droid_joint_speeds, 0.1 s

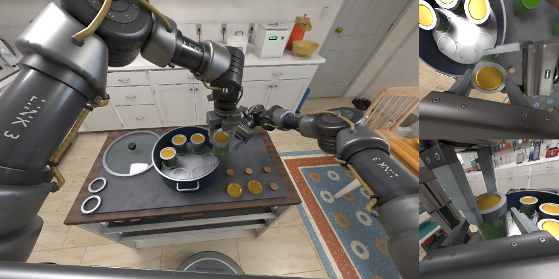R joints 81 14 -119 52 6 88 -114, 542 -33 217, -65 73 -21, 75 66 0, 92. L joints 120 -12 -130 82 -47 35 -155, 538 -26 256, 0 0 -100, 32 -95 0, 72. Torso joints 809. Camera 131 4 684, 68 3 -73, 4 -100 0

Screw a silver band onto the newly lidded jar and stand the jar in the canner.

[0.03, 0.48, 0.12, 0.75, 0.01, -0.94, 0.12, 0.17, 0.00, 0.01, 0.00, 0.00, 0.00, 0.00, 0.00, 0.43, 0.000]
